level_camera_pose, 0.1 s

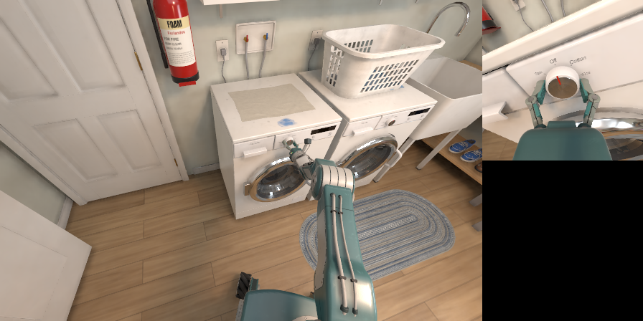R 246 705 758, -29 0 96, 91 30 27, 50. Base. Head 14 48. Camera 1481, 0 75 67, 100 0 0
R562676440471500596591530527050 B500500500 E500500

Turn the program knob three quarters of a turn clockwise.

R562676440471500596581553524040
